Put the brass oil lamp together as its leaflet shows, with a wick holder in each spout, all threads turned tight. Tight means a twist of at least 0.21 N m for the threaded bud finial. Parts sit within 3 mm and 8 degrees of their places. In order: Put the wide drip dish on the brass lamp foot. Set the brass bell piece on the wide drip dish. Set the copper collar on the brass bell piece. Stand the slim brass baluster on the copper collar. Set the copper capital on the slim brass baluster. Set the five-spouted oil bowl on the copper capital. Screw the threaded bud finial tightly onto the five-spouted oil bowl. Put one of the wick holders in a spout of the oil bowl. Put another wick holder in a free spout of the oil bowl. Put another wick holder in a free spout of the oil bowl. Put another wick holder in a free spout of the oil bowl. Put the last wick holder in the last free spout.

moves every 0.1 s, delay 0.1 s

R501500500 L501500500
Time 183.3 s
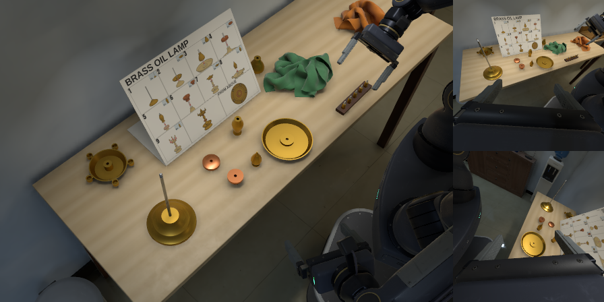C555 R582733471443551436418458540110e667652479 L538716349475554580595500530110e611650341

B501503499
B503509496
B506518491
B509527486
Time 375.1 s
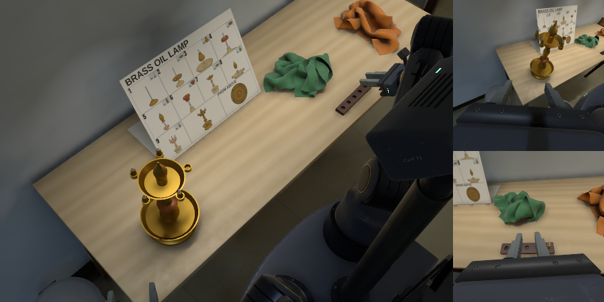C555 R606776509438556555567500575026e609676447 L447728325483558580598500521069e527660271

R520517517500512500500
R510512510500509500500
R503506505501505500500
R500503502
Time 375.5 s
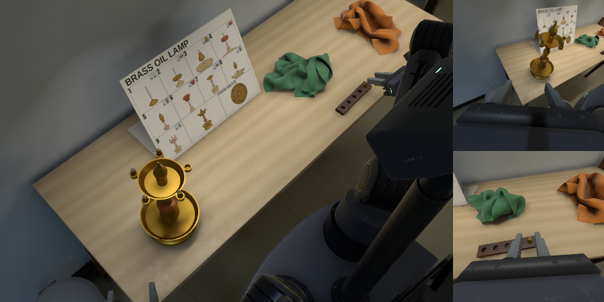C555 R614783515447555564577500564026e612684452 L447728325483558580598500521069e527660271

hold
hold
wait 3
R499498499
R498498499
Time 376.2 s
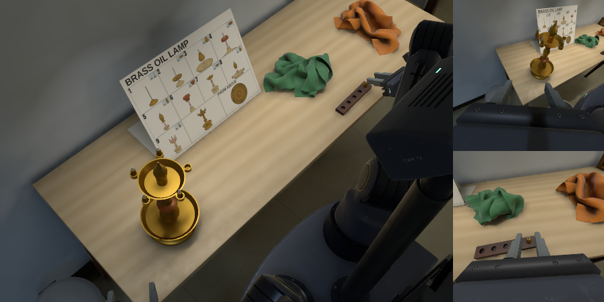C555 R613783516447555565577500563026e612684452 L447728325483558580598500521069e527660271

hold
hold
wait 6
R498507502
R496515504500501500500
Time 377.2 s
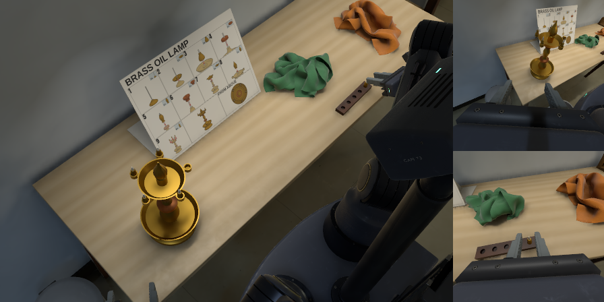C555 R613783516447555565577500563026e612684452 L447728325483558580598500521069e527660271

R495517506
R495516506
R496512504
R498508502
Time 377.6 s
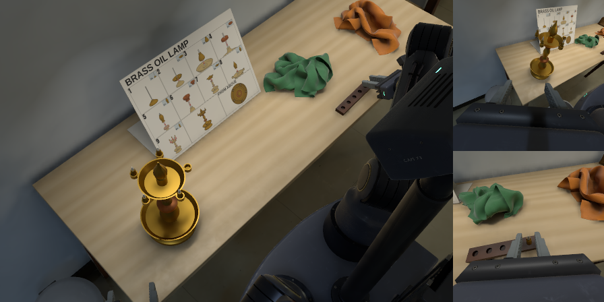C555 R611790518448555565578500563026e612689455 L447728325483558580598500521069e527660271

hold
hold
R499499499500500499474
hold
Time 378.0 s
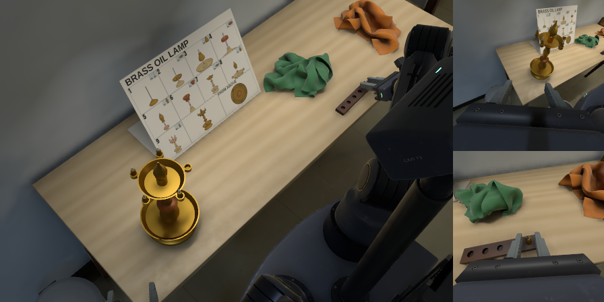C555 R610792519448555565578500563026e612691456 L447728325483558580598500521069e527660271

R500499500500500500500
R500500500
R500500499
hold
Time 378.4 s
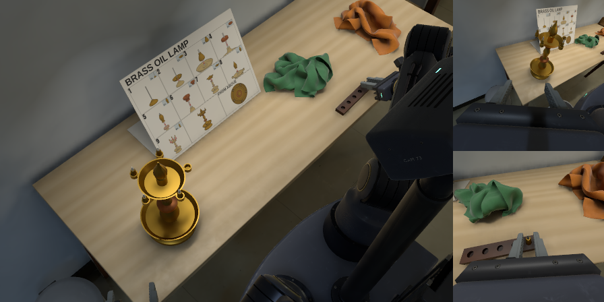C555 R610792519448556565578500563013e612691456 L447728325483558580598500521069e527660271

hold
hold
R498491499500499500500
R495482496500498500500
